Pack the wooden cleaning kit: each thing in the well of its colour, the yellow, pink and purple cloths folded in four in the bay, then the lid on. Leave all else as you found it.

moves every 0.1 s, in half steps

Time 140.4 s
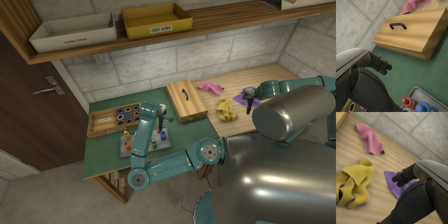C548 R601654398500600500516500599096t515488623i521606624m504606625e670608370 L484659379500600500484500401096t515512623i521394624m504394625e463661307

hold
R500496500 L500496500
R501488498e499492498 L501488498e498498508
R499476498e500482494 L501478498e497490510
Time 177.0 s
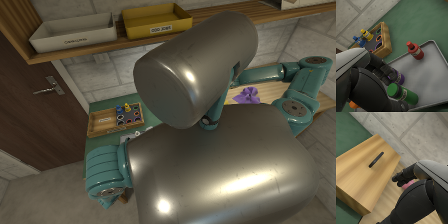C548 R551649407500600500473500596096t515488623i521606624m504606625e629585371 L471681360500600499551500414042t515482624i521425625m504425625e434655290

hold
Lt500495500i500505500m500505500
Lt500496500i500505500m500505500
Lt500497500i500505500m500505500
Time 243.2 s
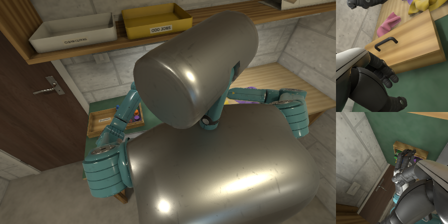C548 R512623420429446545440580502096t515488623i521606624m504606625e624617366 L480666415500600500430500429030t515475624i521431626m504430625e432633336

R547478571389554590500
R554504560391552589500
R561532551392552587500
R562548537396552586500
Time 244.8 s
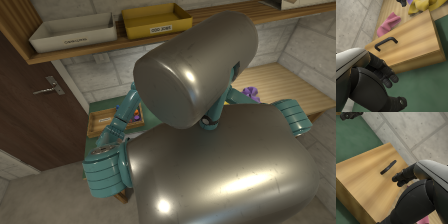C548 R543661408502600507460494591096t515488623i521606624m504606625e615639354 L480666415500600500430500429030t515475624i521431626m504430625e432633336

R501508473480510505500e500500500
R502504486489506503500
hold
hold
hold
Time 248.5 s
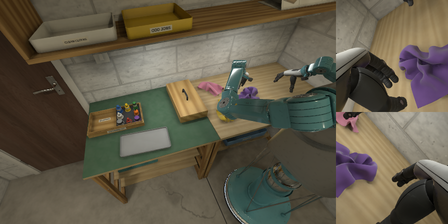C548 R677662444500600500462500593096t515488623i521606624m504606625e749639393 L613666453500600500431500428030t515475624i521431626m504430625e567632373

hold
R494504500t500504501i500496501m500496500 L502504501500502500500t500499500i500501500m500501500
R487510501t500510501i500490501m500490500 L501510502
R484518500t500511501i500488501m500488500 L503516503500504500500
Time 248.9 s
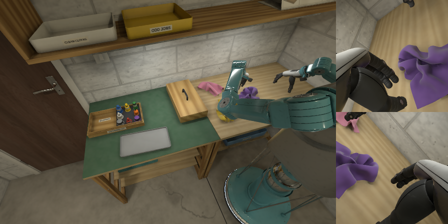C548 R676663444500600500462500593090t515495624i521598626m504600625e748639393 L614668453500600500430500429028t515475624i521431626m504431625e568633373

R479522501500498500500t500513500i500488500m500488500 L503520503500506500500
R475524500t500512500i500489500m500488500 L505520503500506500500
R475524502t500512500i500489500m500488500 L505522505500506500500
R473524499500498500500t500513500i500489500m500488500 L505522505500506500500
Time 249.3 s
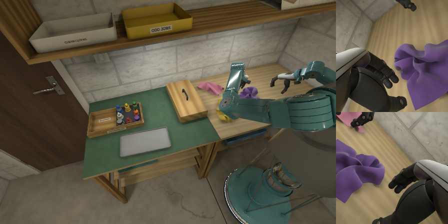C548 R671668444500600500461500592061t515509624i521584626m504585625e744642393 L615673454500600500426500432028t515475624i521431626m504431625e569633374

R475522500t500512500i500489500m500488500 L505520505500506500500
R475524500t500510500i500488500m500488500 L505520503500506500500
R475524502t500509500i500489500m500489500 L503520503500506500500
R473524499500498500500t500507500i500494500m500495500 L505522503500506500500
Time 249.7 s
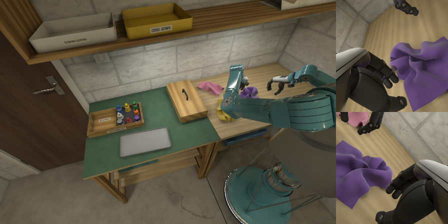C548 R665673444500600500460501592034t515521624i521570626m504571625e739645392 L616677455500600500423500436028t515475624i521431626m504431625e571633375

R475524500t500503500i500497500m500496500 L505522505500506500500
R475524500502498501500t500499500m500499500 L505520505500506500500
R475524502t500503499i500496499m500497499 L505520505502506501500
R475524500t500502500i500499500m500499500 L505520503502508501500
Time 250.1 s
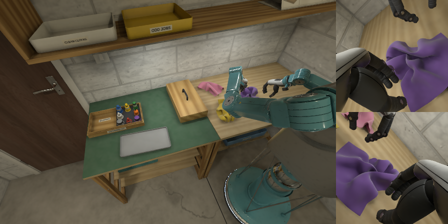C548 R660679444500600500459500591029t515524624i521567625m504568625e735647392 L617682456500600500420500439028t515475624i521431626m504431625e574633376

R475522500500498500500t500504500i500498500m500499500 L505522503500508500500
R475524500t500507499i500496499m500498500 L503522503500506500500
R477524500t499500500i500501500m500501500 L503522503500506500500
R482526499499498502500t500498500m500501500 L503522503
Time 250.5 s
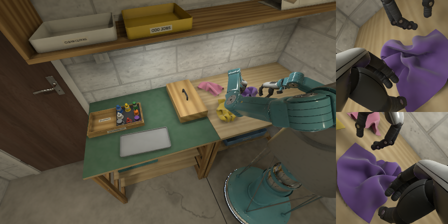C548 R654684444500600500458500591024t515528624i521566625m504568625e730649391 L618686457500600500417500444028t515475624i521431626m504431625e577633377

R487526501 L503520503500502500500
R494526500 L501520502
R496526499 L502520501
R498526499 L500520500
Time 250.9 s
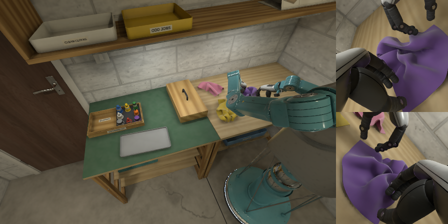C548 R653690444500600500458500591028t515525624i521568625m504568625e729650390 L618691457500600500417500444028t515475624i521431626m504431625e579633378

R500526500 L500522500
R502526501 L500520500
R500524500 L500518500
R500518500 L500514500
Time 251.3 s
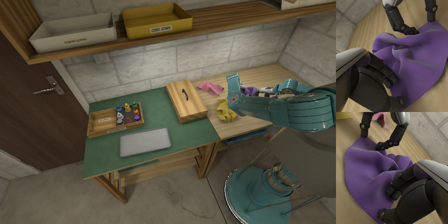C548 R653695444500600500458500591028t515525624i521568625m504568625e729651389 L618695457500600500417500444028t515475624i521431626m504431625e581633378

R500510500 L500508500
hold
R500502500
hold
hold
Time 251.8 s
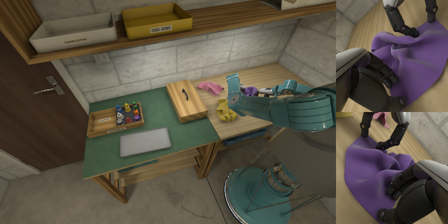C548 R653696444500600500458500591028t515525624i521568625m504568625e729651388 L618696457500600500417500444028t515475624i521431626m504431625e581633378

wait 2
L500502500
R500504500 L500504500
L500506500
R500504500 L500506500
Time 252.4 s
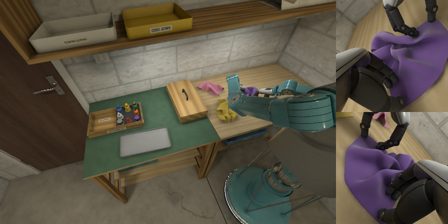C548 R653696444500600500458500591028t515525624i521568625m504568625e729651388 L618696457500600500417500444028t515475624i521432626m504432625e581633378

hold
R500506500 Li500500499
Ri500501500
Ri501500500 L500508500i500501500m500501500
Rt500503500i500498500m500499500 Lt500497500
Rt501509498i500494498m500497499 L498506499t500491498i500505499m500502499
Rt501515496i499490497m500495498 Lt501486497i500508498m500504499
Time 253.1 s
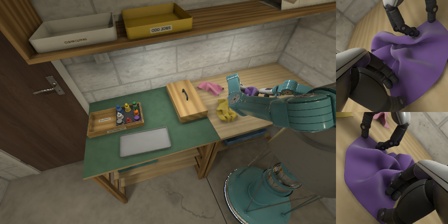C548 R653696444500600500458500591025t515527624i521566625m504567625e729651388 L618696457500600500417500444025t515473624i521433625m504433625e582633379

R500504500t501515496i499490498 Lm500504499
Rt501515496i500491498m500495499 Lt501489497i500507498m500504499
R500502500t501510497i500493498 Lm500503499
R500504500t500505499i500496499m500497500 L501504498t500498500i500502500m500502500
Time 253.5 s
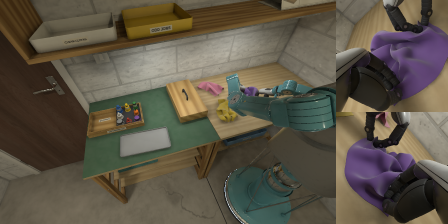C548 R653697444500600500458500591002t516542620i521557623m504561623e729651388 L618696457500600500417500444004t516459621i521442623m504438623e582633379

Rt500500501i500498500m500499501 L500506500t500503501i500499501m500500501
R500504500t499497502i500500501m500500501 Lt499506502i500497501
R500506500t499496502i500501501m500500501 Li500497502
Rt500496502m500500501 Lt499506502i500496502
Rt500496501i500502501 Lm500498502
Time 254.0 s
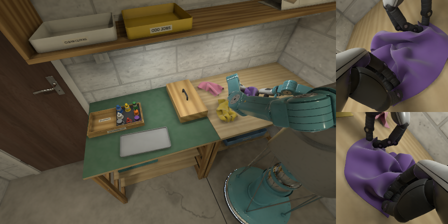C548 R653696444500600500458499591004t516540622i521557624m504560624e729651388 L618696457500600500417501444007t516463622i521442624m504439624e582633379

Rt500495501i500503501m500501501 Lt500505501i500496501
Rt500493501i500504501m500502501 Lt500505501i500496501
R501506498t499492502i500506501m500504501 Lt500506502i500495501m500498501
Rt499494502i501505501m500502501 L498506499i500497501m500499501
